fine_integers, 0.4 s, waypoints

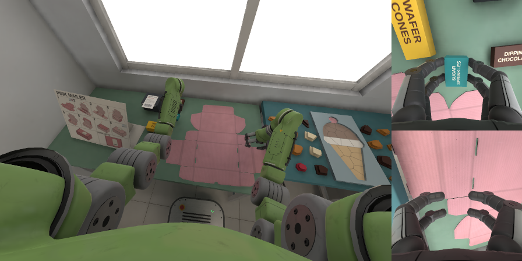R 468 -273 867, 0 24 -97, 0 97 24, 39, tips 18 -28 130, 18 28 130, -18 28 130, -18 -28 131. L 631 202 860, 4 15 -99, 98 -22 0, 39, tips 18 26 147, 18 -28 147, -18 -28 147, -18 27 146. Base. Head 6 58. Camera 102 6 1556, 53 6 -85, 11 -99 0
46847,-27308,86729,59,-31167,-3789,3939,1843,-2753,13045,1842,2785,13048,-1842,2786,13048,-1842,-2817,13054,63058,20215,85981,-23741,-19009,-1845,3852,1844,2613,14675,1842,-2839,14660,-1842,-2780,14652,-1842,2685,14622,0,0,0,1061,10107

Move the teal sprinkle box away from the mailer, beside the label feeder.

46884,-27272,86724,58,-31158,-3784,3946,1843,-2764,13010,1842,2823,13046,-1842,2823,13046,-1842,-2797,13088,66304,26394,85891,-21698,-21060,-1744,2405,1844,1658,14418,1842,-1389,14289,-1842,-1339,14276,-1842,1469,14279,-14,-1,0,1056,10108
